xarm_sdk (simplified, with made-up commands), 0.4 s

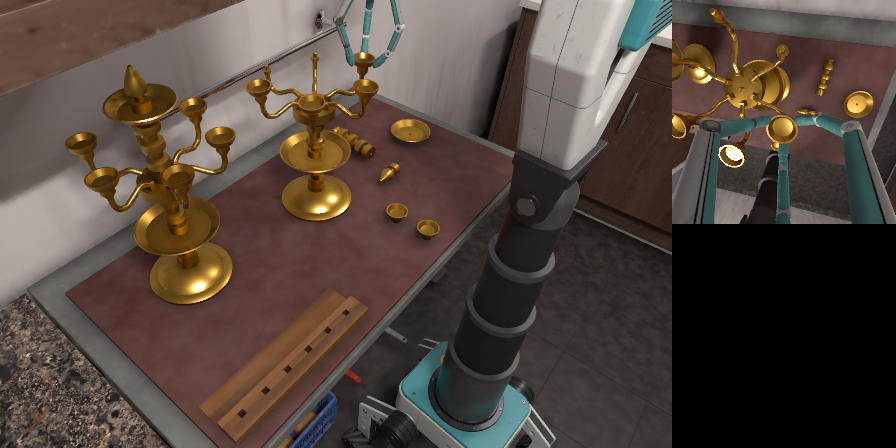R 415 -5 329, -2 13 -99, -30 -95 -12, 38, tips 0 -28 199, 21 11 198, -21 11 198. Base. Camera -190 693 791, 50 -51 -70, -71 -70 1
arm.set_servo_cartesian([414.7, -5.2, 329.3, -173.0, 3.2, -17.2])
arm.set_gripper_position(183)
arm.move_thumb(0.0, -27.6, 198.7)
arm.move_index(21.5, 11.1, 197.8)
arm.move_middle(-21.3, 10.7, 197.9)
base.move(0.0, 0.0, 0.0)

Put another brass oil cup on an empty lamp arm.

arm.set_servo_cartesian([414.6, -5.1, 328.8, -173.1, 3.2, -17.2])
arm.set_gripper_position(123)
arm.move_thumb(0.0, -28.7, 198.8)
arm.move_index(22.6, 11.2, 197.8)
arm.move_middle(-22.4, 10.8, 198.0)
base.move(0.2, 0.2, 0.0)
